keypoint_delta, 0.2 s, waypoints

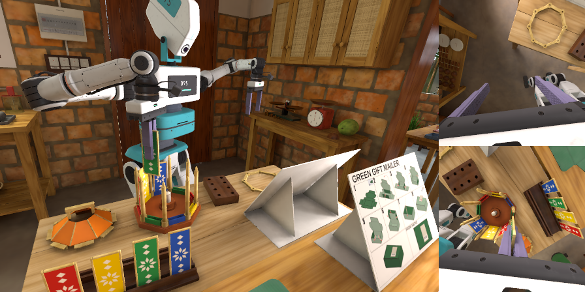R -193 265 605, 0 100 0, -26 0 -97, 4. L 210 238 1267, 0 100 0, -53 0 -85, 128. Base. Camera 538, 2 35 94, 100 -6 0

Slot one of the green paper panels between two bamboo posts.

R500550500499500496501500504 L501500499 B500500500
